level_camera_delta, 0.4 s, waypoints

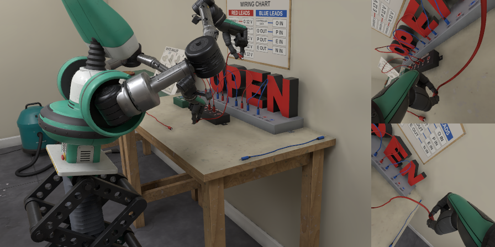R 182 216 1436, 21 95 -24, 85 -6 52, 1, tips 15 36 125, 16 59 125, 7 45 65, -10 43 58, -22 41 52. L 13 522 1630, -20 97 14, -55 1 -84, 0, tips 15 -36 124, 16 -58 125, 7 -45 63, -10 -43 56, -22 -42 51. Base. Camera 578, -2 31 95, 100 6 0

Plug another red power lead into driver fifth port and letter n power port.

R538561538544532514499t501506499i501495498m500500500r500500500l500500500 L497428528487469469499t502486496i502513495m500500500r500500500l500500500
